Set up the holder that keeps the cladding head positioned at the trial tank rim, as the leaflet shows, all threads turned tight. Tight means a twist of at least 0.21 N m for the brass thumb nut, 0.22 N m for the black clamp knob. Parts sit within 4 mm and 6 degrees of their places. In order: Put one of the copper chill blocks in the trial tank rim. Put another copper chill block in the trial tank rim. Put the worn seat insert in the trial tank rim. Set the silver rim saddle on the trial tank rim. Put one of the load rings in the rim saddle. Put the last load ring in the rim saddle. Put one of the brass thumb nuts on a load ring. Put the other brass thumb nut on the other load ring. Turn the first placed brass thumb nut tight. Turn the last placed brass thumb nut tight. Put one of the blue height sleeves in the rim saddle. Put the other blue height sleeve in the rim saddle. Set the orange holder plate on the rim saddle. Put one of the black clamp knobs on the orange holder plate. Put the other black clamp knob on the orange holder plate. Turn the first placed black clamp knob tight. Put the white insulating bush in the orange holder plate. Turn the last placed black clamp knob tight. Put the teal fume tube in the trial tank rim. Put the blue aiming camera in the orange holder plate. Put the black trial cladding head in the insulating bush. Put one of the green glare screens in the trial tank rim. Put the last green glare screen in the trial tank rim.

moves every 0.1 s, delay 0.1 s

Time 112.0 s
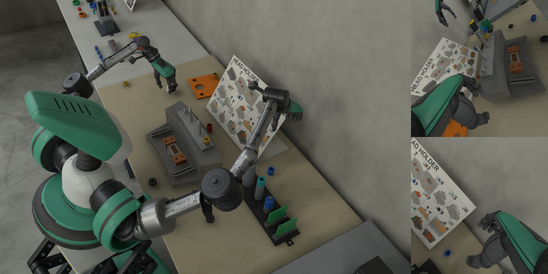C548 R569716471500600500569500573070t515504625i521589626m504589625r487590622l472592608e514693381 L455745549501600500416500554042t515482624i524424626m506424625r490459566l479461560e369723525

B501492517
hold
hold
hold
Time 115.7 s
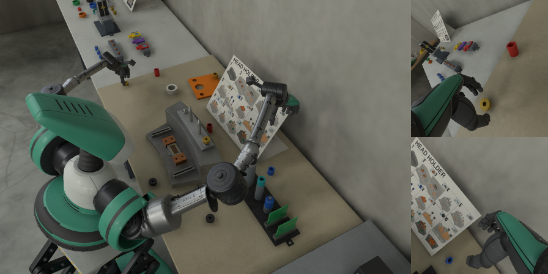C548 R568716475500600500567500575070t515504625i521589626m504589625r487590622l472592608e516693383 L397784614500600499492499400050t515486624i524421626m506421625r490459566l479461560e347732518

L499512500t500491500i500509500m500508500
L500508500t500487500i500512500m500512500
L500504500t500489500i500513500m500512500
Lt500490500i500511500m500512500
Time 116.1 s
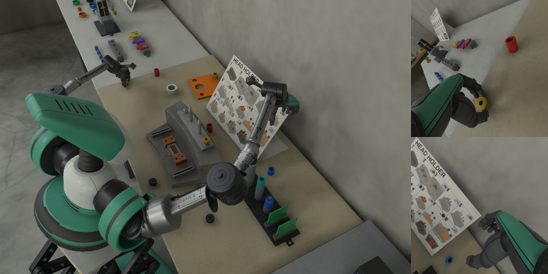C548 R568716475500600500567500575070t515504625i521589626m504589625r487590622l472592608e516693383 L397788614500600499492499400028t515475624i524432626m506432625r490459566l479461560e348733518

Lt500503500i500506500m500500499
Lt501493498i499503498m500503498r500500499
Lt502478493i498508497m500509496r500500497l500500498
Lt504467488i497513495m499514495
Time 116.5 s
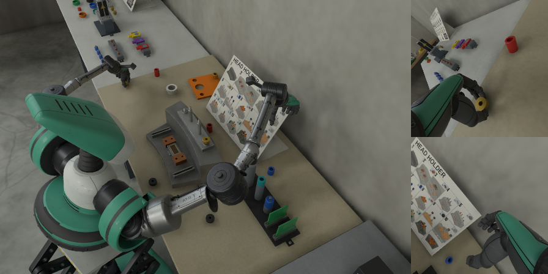C548 R568716475500600500567500575070t515504625i521589626m504589625r487590622l472592608e516693383 L397788614500600499492499400025t515474624i524436625m506433625r490459565l479461559e348733518

Lt503474492i498512497m499512496r500500497l501500497
Li498513496m499513495r500500497l501499497
Lt502476492m500513495
Lr500500497l500500498
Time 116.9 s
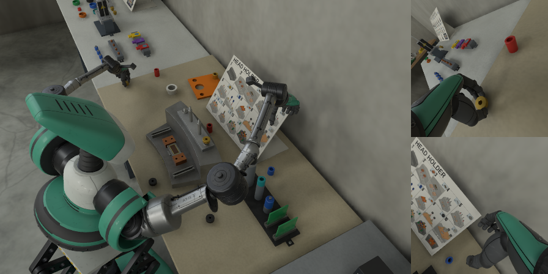C548 R568716475500600500567500575070t515504625i521589626m504589625r487590622l472592608e516693383 L397788614500600499492499400023t515473624i524435626m506434625r490459561l479460555e348733518

Lr500500497l500500498
hold
Lr500499497l500499498
L499499500
hold
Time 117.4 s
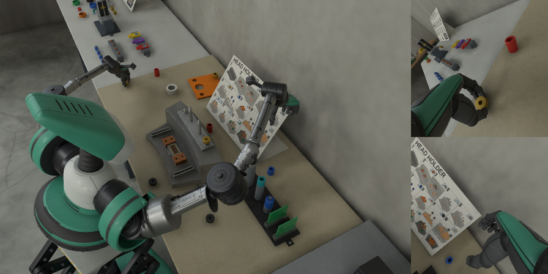C548 R568716475500600500567500575070t515504625i521589626m504589625r487590622l472592608e516693383 L397788614500600499492499400023t515473624i524436626m506434625r490459558l479460552e348733518

Lr499499499l500499499
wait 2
Ri500501500l500499500 Lr500499499l500499499
Rt500496500i501505500m500503500r500493499l500498501
Rt500490499i502509500m501508500r501472490l502484502
Rt500486499i503513499m502513500r502453467l506457491
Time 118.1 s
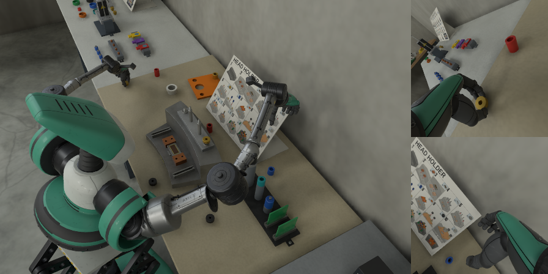C548 R568716475500600500567500575078t515500625i522594626m504593625r488579620l473587610e516693383 L397788614500600499492499400023t515473624i524436626m506434625r490457556l478458551e348733518

Rt500488499i502509500m502513500r502460453l507449466
Rt500493499i501506499m501509500r502482459l503469453
Ri500503499r501496480l501491465
Rl500501483
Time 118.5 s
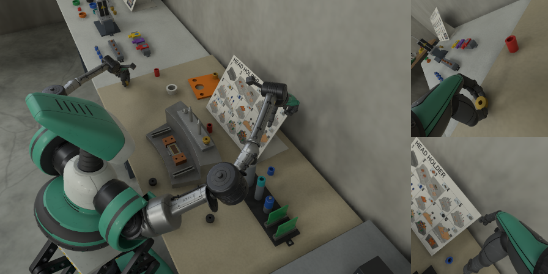C548 R568716475500600500567500575096t515488623i524603625m506606626r490540570l478538566e516693383 L397788614500600499492499400023t515473624i524436626m506434625r490457556l478458551e348733518

Rr500500496 Lt501475492
R496501500500499500500t500505501i500495500m500495499l500501496 L500498499e499496500
R489503500500497500500t500511501i500490500m500489499l500501498 L500496499
R480507500500493500500t500515501i500491500m500488500 L500492500
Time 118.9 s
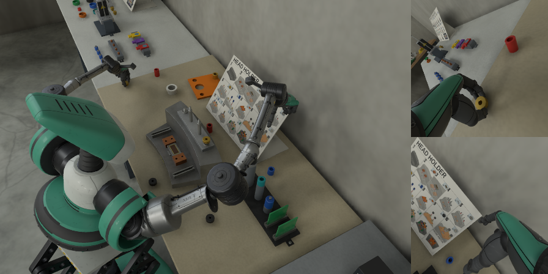C548 R566717475500600500565500576090t516493624i523597627m506601625r490540567l478539560e516693382 L397787614500600499492499400023t514473624i524436625m506434625r490457556l478458551e347732518

R472510500500491500500t499513500i501495498m500487500 L499489500
R464513501500488500500t499512500i501493499m500487500 L502484498
R456516502500485501500t500513500i500489500m500488500 L505480494500501500500t502472490i497514495m500514495
R447520502500482501500t500506500i500487500m500489500e503505481 L513479486500502500500t503469488i497516494m500516494
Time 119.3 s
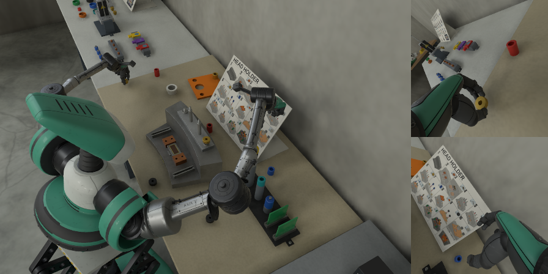C548 R553722476501600500552499585060t515510624i524586625m506584625r490540567l478539559e518695375 L398782613501600499492500400023t514473624i524436625m506434625r490457556l478458551e347730518

R439523502500480501500t500504500i500495500m500495500 L521480478500503500500t504466486i497518494m500517493
R435523502500478501500t500503500i500495500m500496500 L530481469500503500500
R434525502500478501500 L536482462500504500500
R439523502500479501500t500502500r500500499 L542482456500505500500t504467487
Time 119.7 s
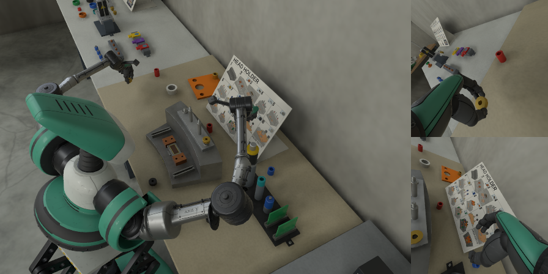C548 R528732477501600500526500597047t515515624i524578625m506578625r490540567l478539559e519698370 L408774602500600500488500401023t514472624i524436626m507433625r490457556l478458551e343729517

R446521501500482501500t500507499i500496499m500496499r500500497l501500498e502504499 L545481453499506500500e501494501
R454517501500485501500t500501500i500500499m501500500r500500499l501500500e501501501 L547481451499506500500t504469488i497516494m499516493e506493503
R462514501500487501500i500501500m500501500r500500501 L548481451499506500500t504470488
R471511501500490501500l500500501 L548481450499505500500i498515495m499515494
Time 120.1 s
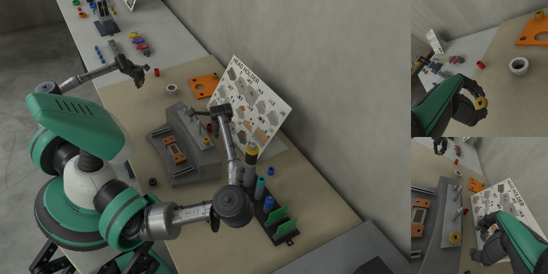C548 R508739478500600500504500600043t515518624i524576625m507577625r490540565l479539559e520699370 L426767582500600500480500402023t514473624i524436626m506434625r490457556l478458551e344727518

R480508501500493501500 L548481450499505500500t504471489
R488505500500496500500t500499500 L548481451499506500500
L548481451499506500500e530493509
R498500500 L548480450499506500500e533491508
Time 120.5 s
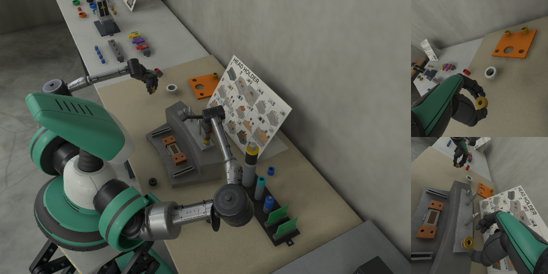C548 R503742478500600500497500600046t515517624i524577625m506577625r490540566l479539559e520700371 L444760562500600500473500404023t514472624i525436626m506433625r490457556l478458551e354726521

R500499500 L547480450500506500500e537491507
L547480451500506500500e540491505
L545482452500505500500
L543482456500505500500
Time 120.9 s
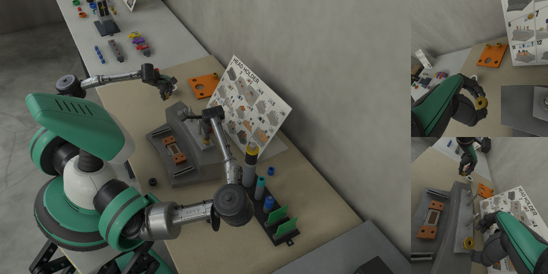C548 R502741478500600500497500600046t515516624i524577625m506577625r490540566l479539559e520700371 L463752542500600500465500406023t514472624i525436626m506434625r490457556l478458551e369722522

L538485461499505500500
L531487467499504500500
L525488473500503500500e528490496
L519491479500502500500
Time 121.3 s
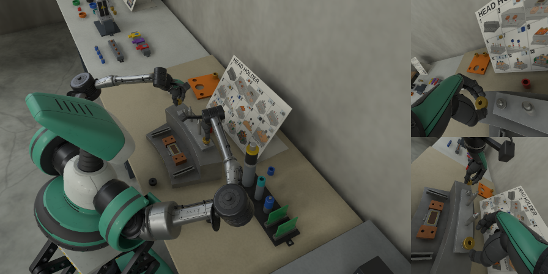C548 R503742478500600500497500600046t515516624i524577625m506577625r490540566l479539559e520700371 L476747528500600500460500408023t514472624i525436626m506434625r490457556l478458551e383719521

L514494485500502500500
L508496491
L503498496
hold
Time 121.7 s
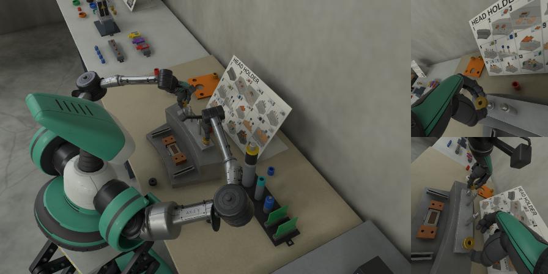C548 R503741478500600500497500600046t515516624i524577625m506577625r490540566l479539559e520700371 L480745523500600500459500409023t514472624i525436626m506434625r490457556l478458551e388718520

hold
L500499500
Lt505471489
L501501500501500500500
L502504500
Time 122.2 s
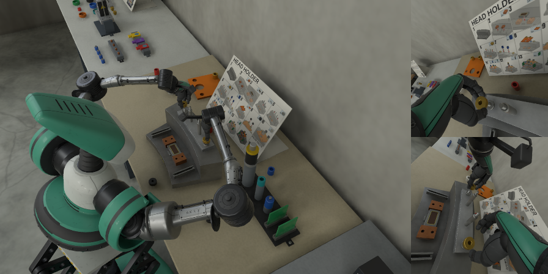C548 R503742478500600500497500600046t515516624i524577625m506577625r490540566l479539559e520700371 L480745523500600500459500409023t515472624i525436626m506434625r490457556l478458551e388718520

L502505500502500500500
L501505500
L501504500
L500505500
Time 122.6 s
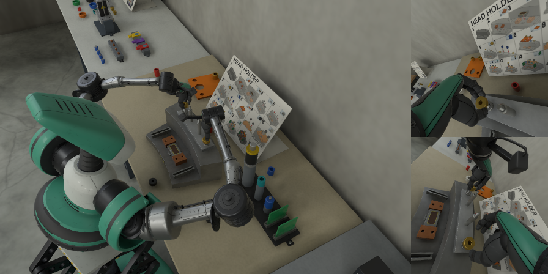C548 R503742478500600500497500600046t515516624i524577625m506577625r490540566l479539559e520700371 L480747523500600502459501409023t515473624i525436626m506434625r490457556l478458551e388719520

L500505500
L499505500
L500505500
L500507499
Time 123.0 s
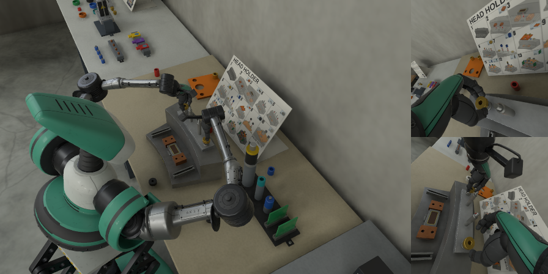C548 R503741478500600500497500600046t515516624i524577625m506577625r490540566l479539559e520700371 L480749523500600502459502409023t515473624i525436626m506434625r490457556l478458551e388720520

L500505499
hold
hold
R499503498
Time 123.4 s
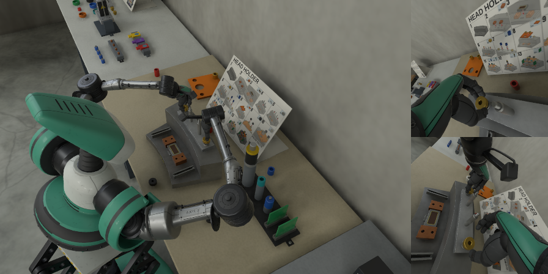C548 R502741478500600500497500600046t515516624i524577625m506577625r490540566l479539559e520700371 L480751523500600502459502409023t515472624i525436626m506434625r490457556l478458551e388721520

R498507497500500499500
R498511497
R498513497500500499500
R499514498
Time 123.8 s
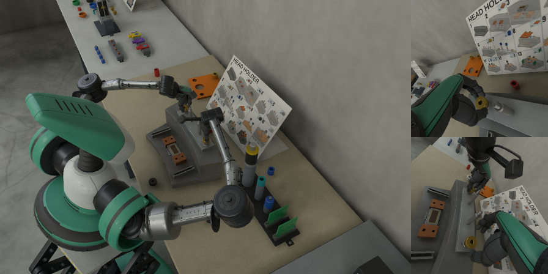C548 R502745477501600500497500600046t515516624i524577625m506577625r490540566l479539559e520701370 L480751523500600502459502409023t515472624i525436626m506434625r490457556l478458551e388721520

R500513499t500503500i500497500m500498500
R500510500t500509500i500492500m500492500e500500500
R500506499t500512500i500488500m500489500
R500502499t500502500i500499500m500499500
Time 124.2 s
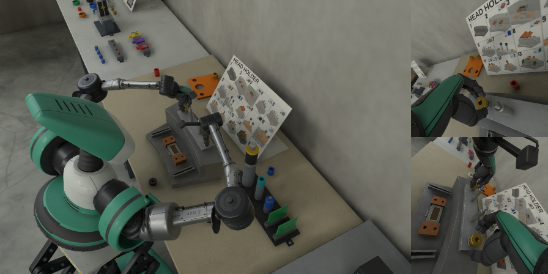C548 R502750477501600500497500600036t515522624i524572625m506573625r490540566l479539559e520702370 L480751523500600502459501409023t515472624i525436626m506434625r490457556l478458551e388720520

Rt501512498i499495499m500495499r500500498l500500499 Lt503472489i496516494m500514494
R500500500t502522493i499490497m500490496r500500497l500500497
R500500500t503531489i498484496m500485495r500500497l501500497
Rr500500497
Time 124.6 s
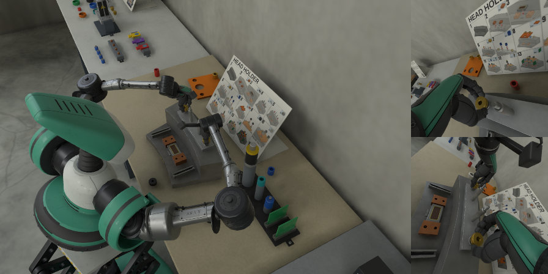C548 R502750477501600500497500600024t515528624i524567625m506568624r490540564l479539557e521702370 L480751523500600502459502409023t514473624i523436626m506434625r490457556l478458551e388720520

Ri498486496r500500497l501501498 Lt504471489m500515494
Rt502526490r500500497l501500498
R500499500500511500500t502524492i499488497m499489497r500500497l500500498 L500500500500510500500t502484495i499509497m500508497
R499500500500529500500t501522493i499489497m499490497r500500497l500500498 L499499500499529500500t500501500i500501500m500501500
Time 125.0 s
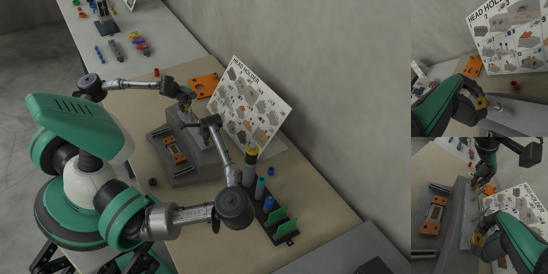C548 R502750477501600500502500600024t516528624i524567625m506568625r490540560l479540554e520702370 L481751523500600502455502411023t514473624i523436625m506434625r490457556l478458551e387721521

R499500501500545500500t501517495i499492498m500492498l500500498 L499499501498545499500i500499500m500499500
R498500501500554499500t501512496i499494498m500494498r500501497l500501498e487471525 L499499501499554499500t500499500m500501500e465509504
R499500501500559499500t502513496 L499499501500559499500t500497500i500502499m501501499r500503510l501503509
R499500500500560499500t502514496m500493498l500501499e478470545 L499499501500560500500t501492499i500505499m501504499r500502509l501503508
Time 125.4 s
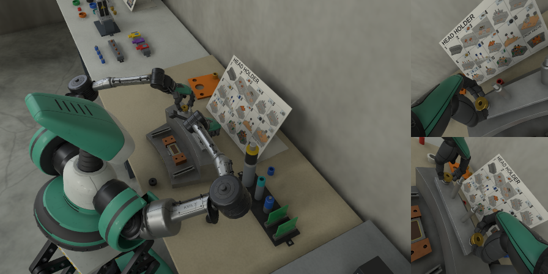C548 R502750477502600500565499576025t514528624i524567625m506568625r490541557l479540552e516692379 L480751523500600500408500461027t515475624i524435626m506433626r490458558l478459553e375724522

R499500500500559500500t503517495i498491498m500491497r500501499l500501499 L499499502500559500500t500487497i500507498m500506498r500501505l501501504
R499500500500560500500t503520493i498490497m499489496e473483552 L500499502500559499500t499483495i499508498m500508497r500500497l500500498
R499501500500561500500t503520494m499490496 L500499502500560499500t499484496i499507498m500506498r500500498l501500498
R499500500499548499500t501509498i499495499m500495499 L501499502499549499500t499493498i499503499m500503499l501500500
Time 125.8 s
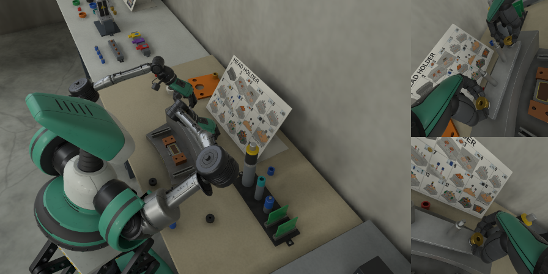C548 R502750477502600501600498503024t515529624i524567625m506568625r490542556l478541551e507685398 L480751523500600501408500540024t517474624i524436625m506434625r490460562l479461556e381728522

R499500499499528500500t499499500i501500500m501500500r500499500 L501499501499529499500t499501500i499500500m500499500r500500502l500500502
R499500499499496500500t499498500i500501500m501501500e500498497 L501499500500496500500t499502500i500499500m500498500
R499500499499464501500t500498500i500502500m500502500e513498472 L500499500500464501500t499502500i500499500m500497500r500500502e472495504
R499500498499445500500t500498500i500502500m500502500 L499499500500445500500t499501500i500498500m500497500
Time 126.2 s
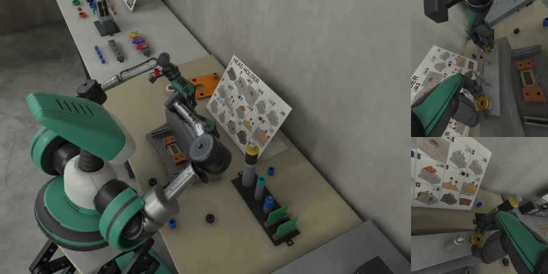C548 R502750478502600500600498500028t515526624i524569625m507570625r491541556l478541551e506685400 L480751524500600500410500543029t517477625i524434626m506432625r490460564l479461558e382728522

R500499498500440500500t500498500i500502500m500503500e526510448 L499499499500440499500t500503500i500497500m500496500
R500499499500440500500t500498500i500501500 L500500498500440499500t499502500i500494500m500496500r500500501l500500501
R501499499500439501500t500498500m500501500r500500501l500499501 L500499499499440500500t499501500i500495500
R501500499500440501500t500503500i499496500m499495500r500500510l501498509e520528455 L500499499499441500500t499493500i499505500m500505500r500500502l500500501
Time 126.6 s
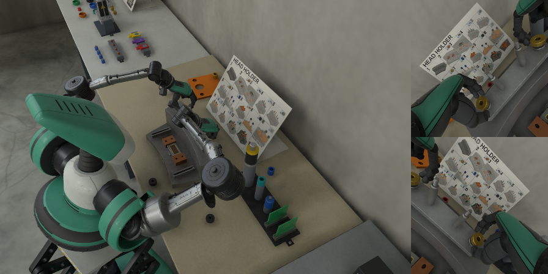C548 R501750477502600499568500574033t515524624i524571625m507573625r491541557l478541551e516691380 L480751523501600499407500463036t516479625i524428626m506428625r490460565l478461559e374724523

R502500499501443501500 L501499500500444500500i499506500m500505500r500500501
R501499500501448500500i500496500m500495500 L501499500501448500500t499494500i500506500m500505500
R501499500501462500500t501500500i500499500m500499499 L500500500501461500500t500497499i500502499m500501500
R501499501501478501500t501512497i499494498m500494497r499500498l500500499 L500499500501478501500t501490497i499504498m500504498r500500498l501500499
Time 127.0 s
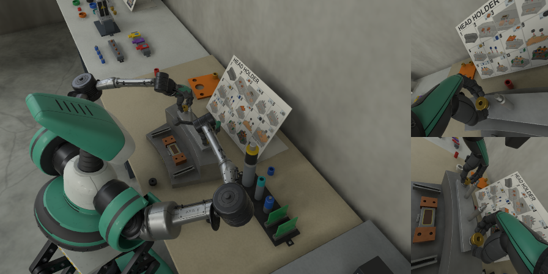C548 R502750477502600499505501600027t515526624i524568625m506569625r491541566l479539560e520701371 L481751523502600500452501412027t514475625i524434626m506432626r490460566l478461559e385721521

R500499500501491501500t502524493i498489497m499489496r499500497l500500497 L499499500500491501500t503483495i499507498m500508497r500500497l501500497
Rt502529489i498486496m499487495 L499499500t503481495i499507498r500500497
Rm500488496r500500497l501500497 Lt503480494i499509498m499509497r500500497l501500497
R500499501t502527490m500487496r500500497 Lr500500497
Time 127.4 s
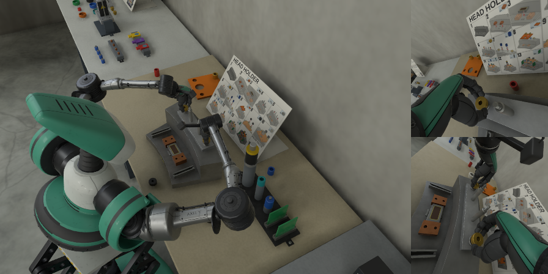C548 R502750477502600500497500600023t515529624i523567625m505567624r490540563l479539557e521703370 L480751523502600500459501409024t515473624i524435625m506432625r490460562l479461556e387720521

Rt502525491m500488496l501501498 Lt503483495i499507498m499508497r500500497l500500498
Rt502523492i499488497m500489496r500500497l500500498 Lt503488497i499505499m500505498r500500497l500500498
Rt501520494i499490498m500491497l500500498 Lt502489497l500500498
Rt501518495i499492498m500492498r500501497l500500498 L500499501r500499497l500499498
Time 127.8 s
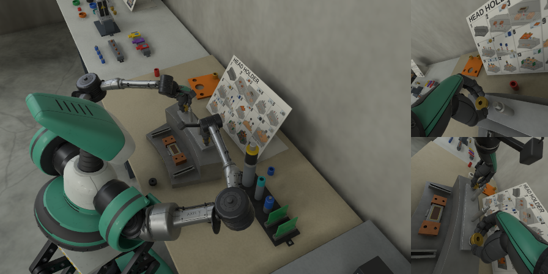C548 R502750477502600500497500600023t515528624i524566625m506567625r490540560l479540554e521703370 L480751523502600500459501409025t515473624i524435625m506432625r490460559l479461553e387720521

Rt500515496i499493498m500493498r500501497l500501498 Lt502489497
Rt500513496i499494498m500494498l500501498 Li499504499l500499499
Rt500512497i499495499m500495499r500501498 Lt502488497r499499499l500499499
Ri499496499l500501499 Li499505498
Rt500514496i499495499m500495498r500501499
